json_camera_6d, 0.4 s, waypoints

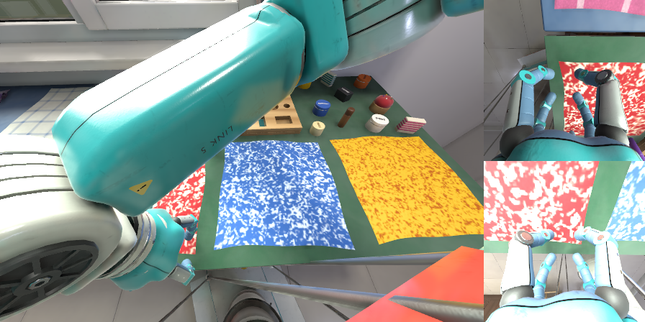R -112 147 265, 1 55 84, 76 54 -36, 45, tips 0 -29 123, 29 0 123, 0 29 123, -29 0 123. L -299 152 253, 0 57 82, -75 -55 38, 45, tips 0 29 123, 29 0 123, 0 -29 123, -29 0 123. Base. Head -22 55. Camera 1104, 0 -57 -82
{"right": {"position": [-0.112, 0.147, 0.265], "rotation": [0.646, -0.644, 0.411, 0.764, 0.536, -0.360], "gripper": 0.045, "thumb": [0.000, -0.029, 0.123], "index": [0.029, 0.000, 0.123], "middle": [0.000, 0.029, 0.123], "ring": [-0.029, 0.000, 0.123]}, "left": {"position": [-0.299, 0.152, 0.253], "rotation": [-0.662, 0.613, -0.431, -0.749, -0.545, 0.376], "gripper": 0.045, "thumb": [0.000, 0.029, 0.123], "index": [0.029, 0.000, 0.123], "middle": [0.000, -0.029, 0.123], "ring": [-0.029, 0.000, 0.123]}, "base": [0.000, 0.000, 0.000], "head": [-0.384, 0.960]}

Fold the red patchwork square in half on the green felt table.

{"right": {"position": [-0.112, 0.154, 0.276], "rotation": [0.645, -0.643, 0.412, 0.764, 0.537, -0.359], "gripper": 0.045, "thumb": [0.000, -0.029, 0.123], "index": [0.029, 0.000, 0.123], "middle": [0.000, 0.029, 0.123], "ring": [-0.029, 0.000, 0.123]}, "left": {"position": [-0.299, 0.161, 0.265], "rotation": [-0.663, 0.612, -0.432, -0.749, -0.546, 0.376], "gripper": 0.045, "thumb": [0.000, 0.029, 0.123], "index": [0.030, 0.000, 0.123], "middle": [0.000, -0.029, 0.123], "ring": [-0.030, 0.000, 0.123]}, "base": [0.000, 0.000, 0.000], "head": [-0.385, 0.958]}
